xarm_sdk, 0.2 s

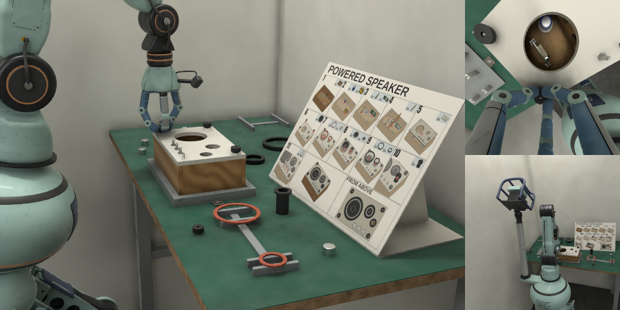R 265 44 108, 0 0 -100, -91 -41 0, 11, tips 0 -15 145, 9 2 143, -7 15 144. Base. Camera -30 -1246 481, 33 89 -32, 94 -34 0
arm.set_servo_cartesian([265.4, 44.2, 108.4, -179.8, 0.2, -65.8])
arm.set_gripper_position(69)
arm.move_thumb(0.0, -15.2, 144.7)
arm.move_index(9.5, 1.6, 143.4)
arm.move_middle(-7.1, 14.9, 144.2)
base.move(0.0, 0.0, 0.0)

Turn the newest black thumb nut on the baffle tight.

arm.set_servo_cartesian([264.8, 47.0, 109.6, -179.8, 0.2, -64.8])
arm.set_gripper_position(2)
arm.move_thumb(0.5, -9.7, 142.2)
arm.move_index(2.0, 3.6, 140.4)
arm.move_middle(-2.6, 3.9, 139.7)
base.move(0.2, 0.0, 0.0)
